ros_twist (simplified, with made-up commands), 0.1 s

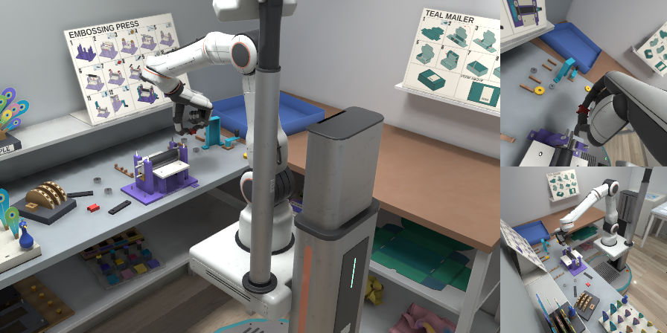R 523 -138 145, 1 -1 -100, -7 -100 1, 5, tips 25 48 154, 25 84 156, 9 64 89, -15 60 80, -31 59 73. Base. Camera -752 971 889, 60 -66 -46, -73 -68 2

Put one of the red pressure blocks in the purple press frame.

twist: {linear: {x: -0.022, y: 0.168, z: -0.015}, angular: {x: 0.01, y: 0.00, z: 0.19}}
gripper: {position: 0.000}
thumb: {thumb_x: 0.000, thumb_y: 0.000, thumb_z: 0.000}
index: {index_x: 0.000, index_y: 0.000, index_z: 0.000}
middle: {middle_x: 0.000, middle_y: 0.000, middle_z: 0.000}
ring: {ring_x: 0.000, ring_y: 0.000, ring_z: 0.000}
little: {little_x: 0.000, little_y: 0.000, little_z: 0.000}
cmd_vel: {linear: {x: 0.000, y: 0.000}, angular: {z: 0.00}}
